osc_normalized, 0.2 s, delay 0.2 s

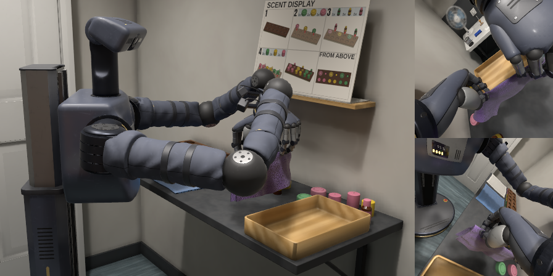R 425 -37 986, 0 0 -100, -52 85 0, 0, tips 16 48 120, 18 62 126, 4 60 125, -12 55 122, -28 56 109. L 551 40 987, 0 0 -100, -52 85 0, 0, tips 16 -44 122, 22 -58 126, 3 -55 125, -12 -50 122, -28 -51 109. Base. Camera 206 -1251 1342, 9 97 -24, 100 -9 1

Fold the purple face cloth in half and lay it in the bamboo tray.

[0.070, -0.110, -0.003, 0.000, 0.000, 0.000, 1.00, 0.000, 0.000, 0.000, 0.000, 0.000, 0.000, 0.000, 0.000, 0.000, 0.000, 0.000, 0.000, 0.000, 0.000, 0.000, 0.072, -0.111, -0.001, 0.000, 0.000, 0.000, 1.00, 0.000, 0.000, 0.000, 0.000, 0.000, 0.000, 0.000, 0.000, 0.000, 0.000, 0.000, 0.000, 0.000, 0.000, 0.000, 0.000, 0.000, 0.000]
